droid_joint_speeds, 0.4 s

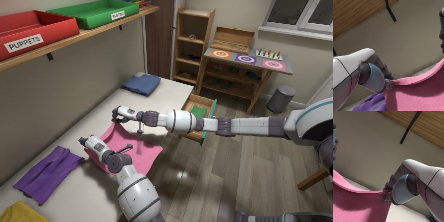R joints 61 25 -35 78 -12 -27 56, 1000 -187 930, 71 11 -70, 70 -2 71, 0, tips 22 45 155, 31 62 155, 7 64 155. L joints 62 11 -35 75 -22 -32 55, 1001 24 928, 70 -12 -70, -71 0 -71, 4, tips 21 -49 154, 31 -66 156, 6 -79 151. Torso joints 480. Base. Camera 462 324 1649, 26 -68 -68, -92 -39 4

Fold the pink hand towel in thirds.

[0.00, -0.01, 0.00, -0.01, -0.01, 0.00, 0.00, 1.00, 0.000, 0.000, 0.000, 0.000, 0.000, 0.000, 0.000, 0.000, 0.000, 0.00, 0.00, 0.00, -0.01, 0.00, 0.01, 0.00, 1.00, 0.000, 0.000, 0.000, 0.000, 0.000, 0.000, 0.000, 0.000, 0.000, 0.000, -0.001, 0.000, 0.000]
